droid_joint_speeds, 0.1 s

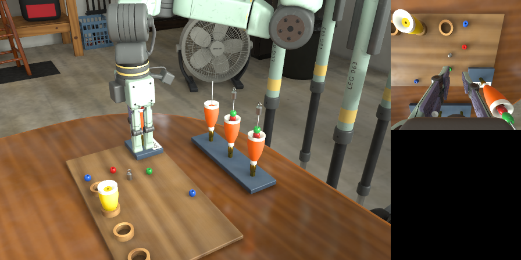R joints 53 98 -85 109 -81 92 -118, 697 13 852, -1 0 -100, -10 -99 0, 27. Torso joints 610. Base. Camera 1004 630 1258, -52 -70 -49, -80 59 1

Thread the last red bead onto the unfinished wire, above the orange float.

[-0.06, -0.10, -0.14, -0.44, -0.14, -0.06, -0.39, 0.77, 0.000, 0.000, 0.000, 0.00]
